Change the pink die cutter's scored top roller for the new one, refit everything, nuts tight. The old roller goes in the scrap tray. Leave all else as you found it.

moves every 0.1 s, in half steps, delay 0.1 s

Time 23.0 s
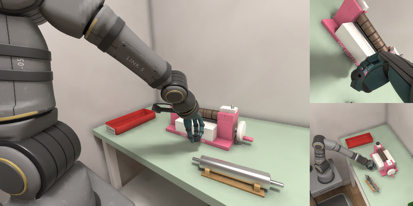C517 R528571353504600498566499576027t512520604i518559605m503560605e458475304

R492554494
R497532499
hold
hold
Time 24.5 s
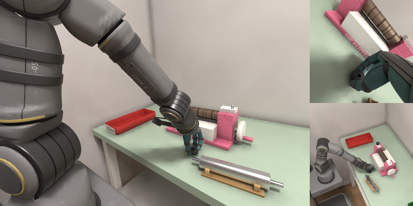C517 R527578352500600500568500574027t513520604i518559605m504559605e464476303

Rt500499500i500501500m500501500
R500498500t500499500i500501500m500501500
R500496500t500499500i500502500m500502500
R502492499t500498500i500502500m500503500
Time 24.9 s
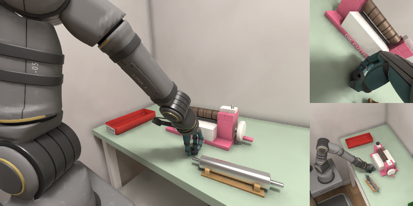C517 R527578353500600500568500574031t513517605i518560606m503561605e464476303

R503470501t500495500i500506500m500506500
R508442504503498501500t500492500i500508500m500507500
R520404510510496505500
R537376515518494509500
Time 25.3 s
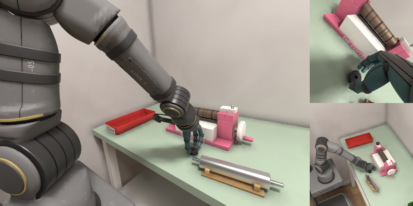C517 R528572353500600501567500574042t513512605i518567606m503567605e458475304

R552358523520490510500
R565356529522486508500
R587376540516484503500
R610408552510486499500e600522484
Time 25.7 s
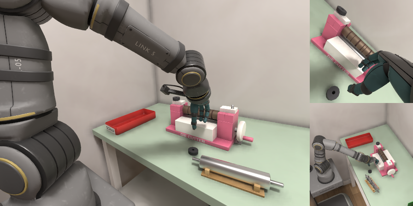C517 R536549357494599512563494578047t513509605i518569606m503569605e459475304

R626446563501492496500
R627478565492502494500
R601508557480514492500
R570532544474522492500
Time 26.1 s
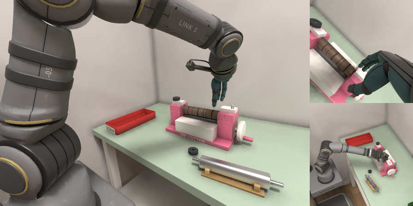C517 R556539367495599511560494580047t513509605i518569606m503569605e479482305

R537546528480520492500
R515552514489512493500
R506540504
R500524500
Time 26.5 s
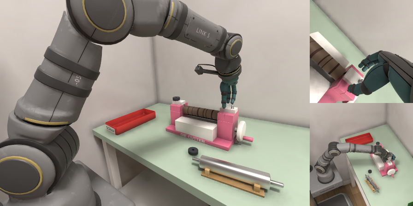C517 R563547371499600500567500574047t513509605i518569606m503569605e483484310

hold
hold
hold
R500502500t500504500i500497500m500497500
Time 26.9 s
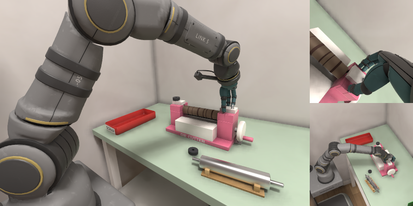C517 R563549371500600500567500574047t513509605i518569606m503569605e483484310

R500506500t500509500i500492500m500492500
Rt500513500i500488500m500488500
R500500500t500512500i500488500m500488500
R500482500t500502500i500497500m500499500
R500462500t500506498i500496498m500499499
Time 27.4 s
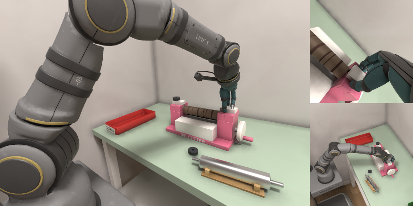C517 R563549371500600500567500574029t513518605i518560606m503559606e483484310

R500442500500502500500t501513496i499492497m500497498
R502424499503506501500t501516495i499490497m500495498
R503396495513524500500t501516496i499489498m500494499
R506370485525542500500m500494498
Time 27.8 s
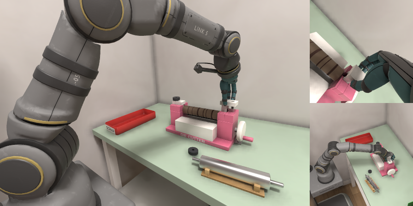C517 R563539371500600501569499573027t513520604i517559605m503560605e480483310

R512364466534558501500
R523378442537564504500i500489497
R536420406537564509500
R548466379533564510500
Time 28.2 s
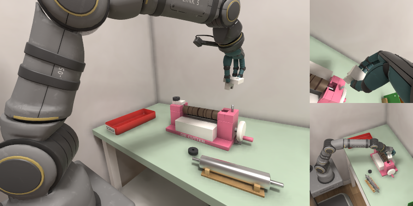C517 R565518365502598520588489546027t513519604i517559605m503559605e472478307

R551524375530562513500
R546572390528560514500
R532616420526558515500
R521642442523558513500
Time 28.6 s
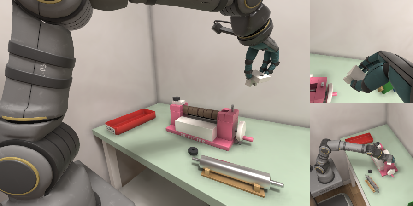C517 R573522346505593536599491510027t513519604i517559605m503559605e470477304

R513656458524558509500
R509662465527560506500
R508660466532560500500
R506654468534560495500
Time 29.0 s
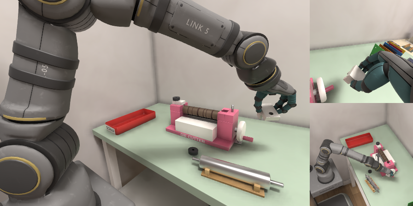C517 R576548339514587547597498475027t513519604i517559605m503559605e474479305

R504628473532552489500
R502600480527542487500
R500570487518526490500
R500552494
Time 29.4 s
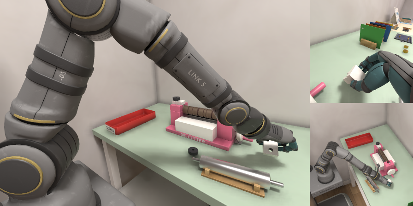C517 R578569335534576556585500448027t513519604i517559605m503559605e482484306

R500530500
hold
hold
hold
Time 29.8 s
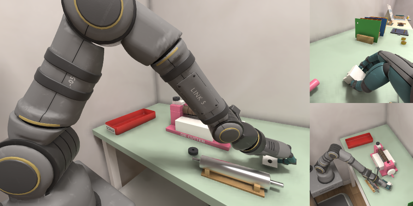C517 R578574334537574556584500445027t513519604i517559605m503559605e485485306

R500500500t501512497i500492498m501496499
R500502500t500504500i500497500m500499500
Rt500499500i500501500m500501500
R500500500t500499500i500501500
